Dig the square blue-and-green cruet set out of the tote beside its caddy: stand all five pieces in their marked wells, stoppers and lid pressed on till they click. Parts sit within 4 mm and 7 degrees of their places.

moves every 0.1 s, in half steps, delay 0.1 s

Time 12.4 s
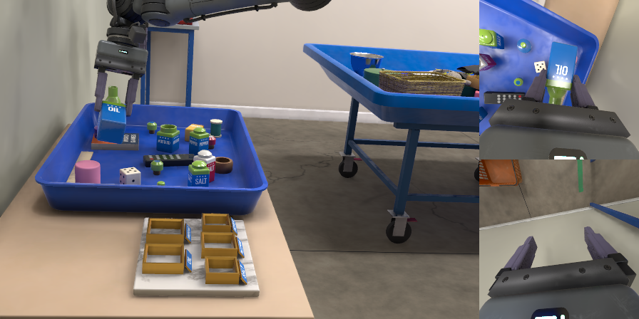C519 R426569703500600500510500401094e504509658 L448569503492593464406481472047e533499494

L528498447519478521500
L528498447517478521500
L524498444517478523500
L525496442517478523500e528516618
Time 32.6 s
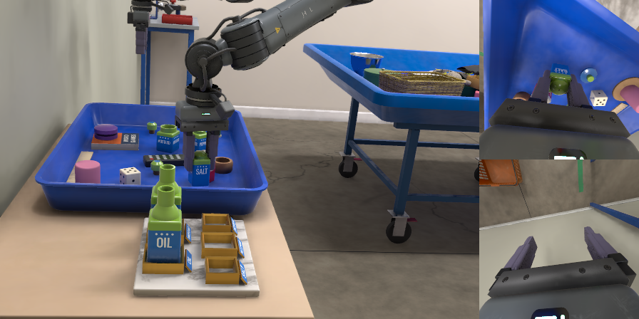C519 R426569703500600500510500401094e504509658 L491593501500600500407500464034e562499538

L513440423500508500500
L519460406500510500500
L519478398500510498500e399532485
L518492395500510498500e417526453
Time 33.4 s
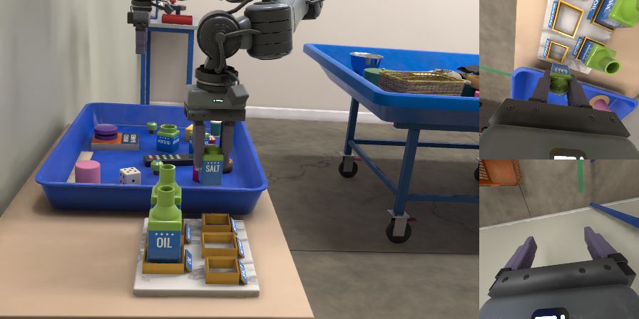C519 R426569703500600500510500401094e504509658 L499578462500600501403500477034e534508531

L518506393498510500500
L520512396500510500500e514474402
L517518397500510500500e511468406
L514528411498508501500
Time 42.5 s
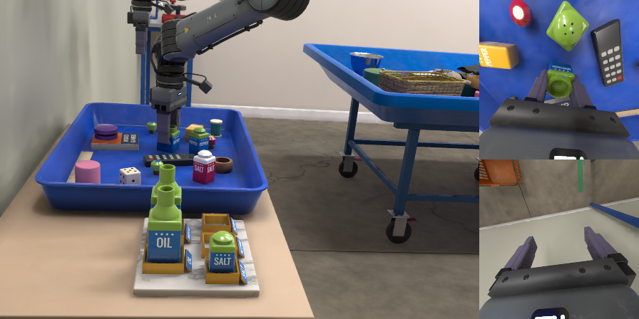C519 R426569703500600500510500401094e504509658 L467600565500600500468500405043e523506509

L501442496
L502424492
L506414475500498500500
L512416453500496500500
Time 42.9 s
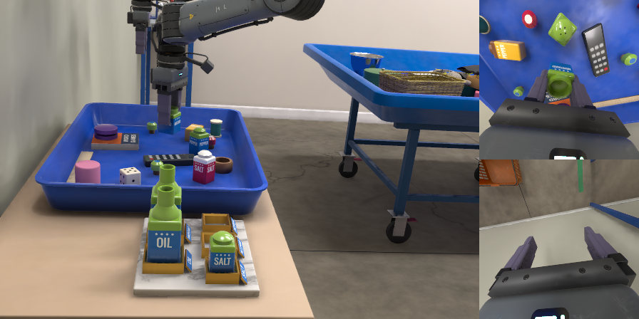C519 R426569703500600500510500401094e504509658 L468586564499600500468500405043e530505509

L520434429500492500500
L526454414500490500500
L529476402498490500500
L530492398498490500500
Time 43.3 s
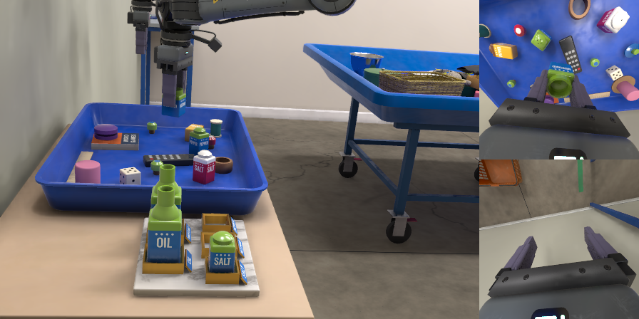C519 R426569703500600500510500401094e504509658 L472573548499600501474501403043e549503519

L528502398498490500500e537486517
L530506398498490500500e524488510
L530508398500490500500e517492504
L529510400500490500500e510494500
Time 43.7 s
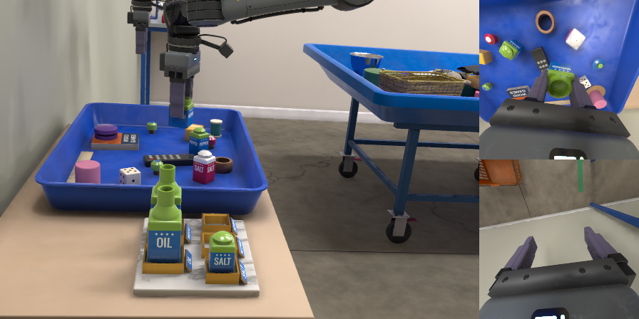C519 R426569703500600500510500401094e504509658 L479573525499600500482500402043e558500523

L527510400498490500500e504494491
L528508398498490500500e501494480
L530508398500490500500
L530508398500490500500
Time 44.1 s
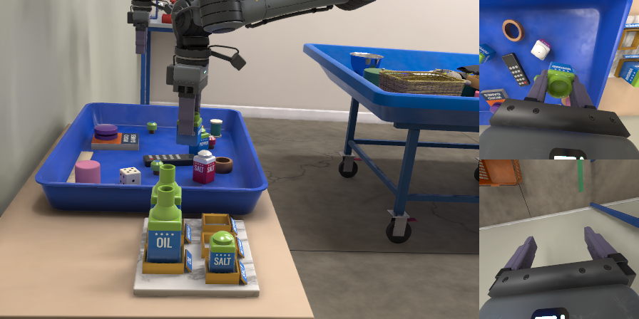C519 R426569703500600500510500401094e504509658 L485575503499600500489500401043e560499521

L527508400500490500500
L527508400498490500500
L528508398498490500500
L530508398500490500500
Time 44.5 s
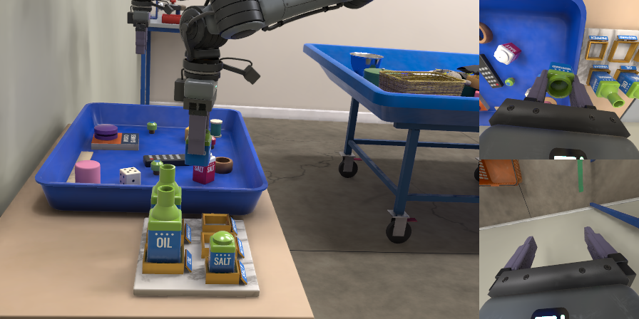C519 R426569703500600500510500401094e504509658 L492578481500600500497500400043e560497512

L530508398500490500500
L527512400498490500500
L527516400498490500500e482490458
L526522403500490500500
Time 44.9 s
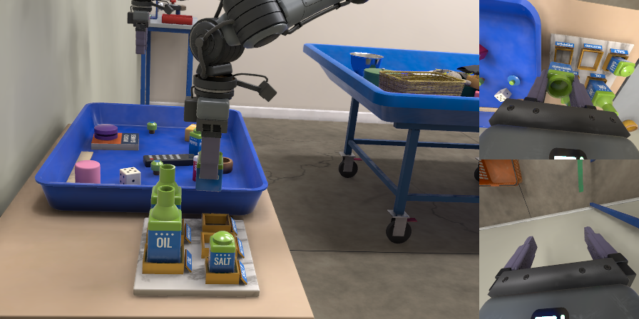C519 R426569703500600500510500401094e504509658 L498580458500600500504500400043e559494501

L525532418500492500500
L520538435498494500500
L512538462
L504532483
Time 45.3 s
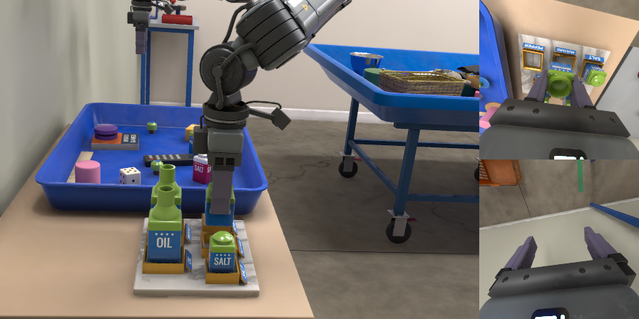C519 R426569703500600500510500401094e504509658 L503588441500600500510500401043e554492493

L501518494
hold
L500500500
hold
L500502502
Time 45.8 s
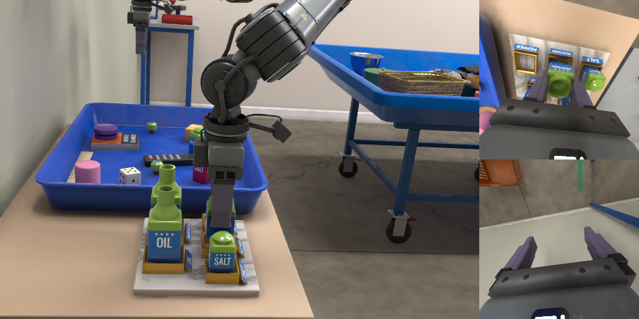C519 R426569703500600500510500401094e504509658 L504591440500600499510499400043e552492491

L500510502500498500500
L500518502
L500522502
L500524500500500500513
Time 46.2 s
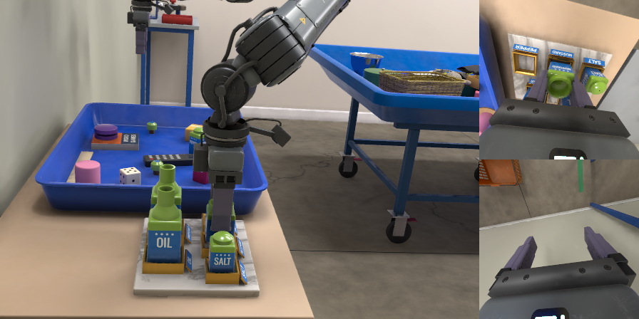C519 R426569703500600500510500401094e504509658 L504593440500600500511500401043e551492491

L500522500
L500518500
L500510500
hold
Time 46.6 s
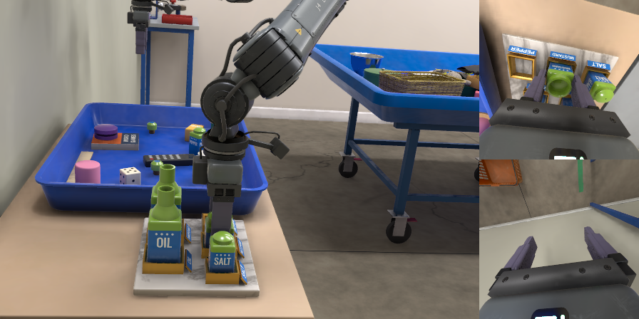C519 R426569703500600500510500401094e504509658 L504598441500600500511500401056e549493491

hold
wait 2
L500484500
L500464502
L498444510500498500500
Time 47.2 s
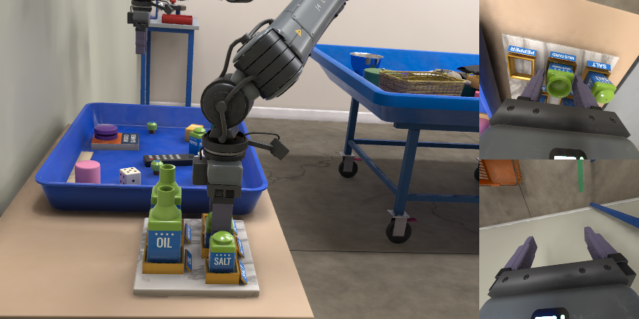C519 R426569703500600500510500401094e504509658 L504597441500600500511500401056e550493491

L498436526500494500503
L494450558500490500500
L488470590502486500500e527520566
L486484608502482500500
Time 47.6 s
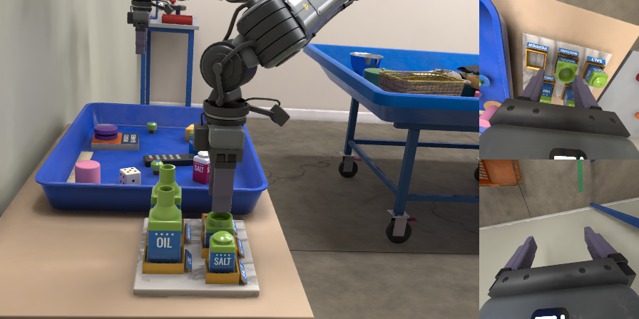C519 R426569702500600500510500401094e504509658 L503585447500600499515499401056e556492496

L483492609500482500500
L486496608500482498500
L485498610502482499500
L483500609502482500500
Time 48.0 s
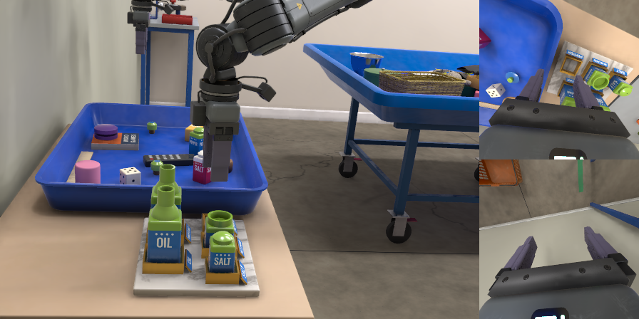C519 R426569703500600500510500401094e504509658 L499582470500600499528499404059e561497513

L484500607500482500500
L486500606500482500500
L486498608500482500500
L486498608500482500500
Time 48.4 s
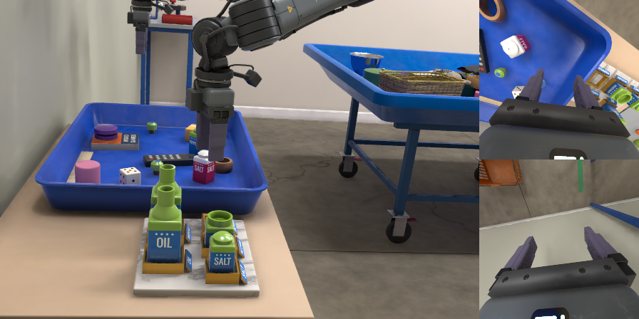C519 R426569703500600500510500401094e504509658 L496582494500600500541499409059e565497528

L484500605500482502500
L484500605500482502500
L486498606502482500500
L484498607502482500500
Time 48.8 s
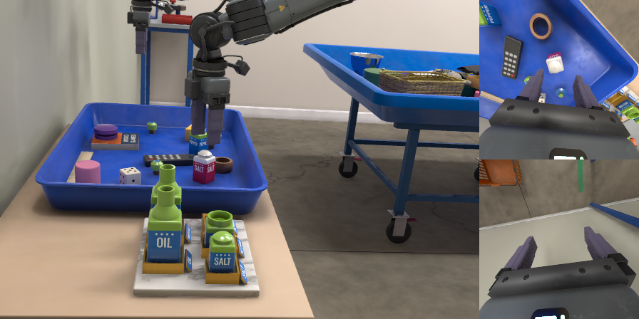C519 R426569703500600500510500401094e504509658 L492582518500600499553499415059e573492529

L484500607500484500500
L486502606500484500500
L486504606502482500500
L488508598502484500500
